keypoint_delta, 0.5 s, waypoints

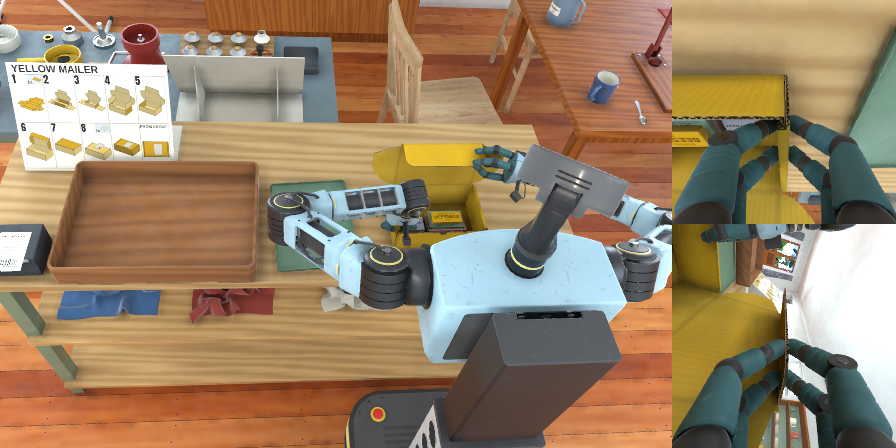R 439 1052 1034, -97 -8 23, 2 -96 -26, 0, tips 19 -4 129, 19 8 131, -19 3 130, -19 -9 131. L 242 1209 937, -2 93 37, -100 0 -6, 3, tips 19 9 130, 19 -10 131, -19 -10 130, -19 9 130. Base. Camera 1275, 5 79 61, 100 -7 0

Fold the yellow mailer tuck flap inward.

R501501496501502501501502501t500499500i500501500m500501500r500499500 L500500500504501500495501499t500474484i500538472m500537472r500463472 B500500500
